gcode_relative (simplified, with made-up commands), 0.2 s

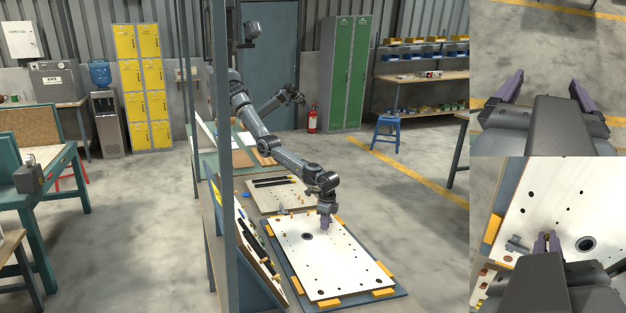R 305 -815 47, 0 -1 -100, -68 -73 0, 10. L 640 277 287, 69 7 -72, 2 -100 -7, 94. Base. Camera -220 -1851 821, 14 92 -37, 99 -16 -4

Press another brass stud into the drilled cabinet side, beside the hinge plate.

T1 G91 G1 X-0.2 Y0.2 Z-4.3 A0.0 B0.0 C0.0 S0.4
M100 (base) -0.1 0.3 0.0
